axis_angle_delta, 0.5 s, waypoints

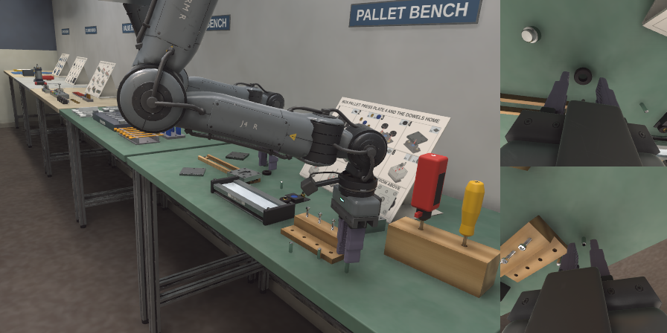R 240 -333 45, 0 0 -100, -40 -92 0, 22. L 487 234 36, 0 0 -100, -3 -100 0, 46. Base. Camera -308 -756 408, 56 77 -29, 81 -58 4

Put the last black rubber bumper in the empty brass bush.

right position: 0.0 0.0 0.0
left position: 0.0 0.1 -2.3; rotation: 0.58 -0.75 0.32 0.2
base: 0.0 0.0 0.0
